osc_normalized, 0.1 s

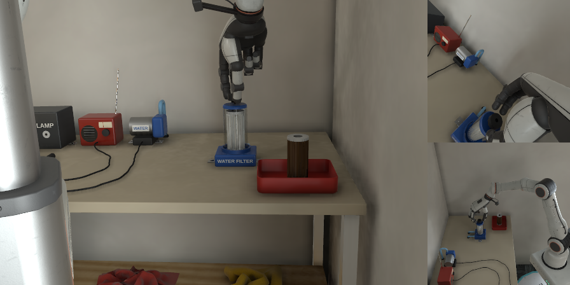R 402 -514 974, 0 0 -100, 98 -19 0, 44, tips 21 34 176, 34 99 178, 8 99 178, -14 57 90, -31 57 81. Camera -600 -132 1131, 92 -30 -25, -32 -95 -4

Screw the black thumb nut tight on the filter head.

[0.032, 0.016, 0.005, 0.000, 0.000, 0.000, 0.36, 0.000, 0.000, 0.000, 0.000, 0.000, 0.000, 0.000, 0.000, 0.000, 0.000, 0.000, 0.000, 0.001, -0.002, 0.009]
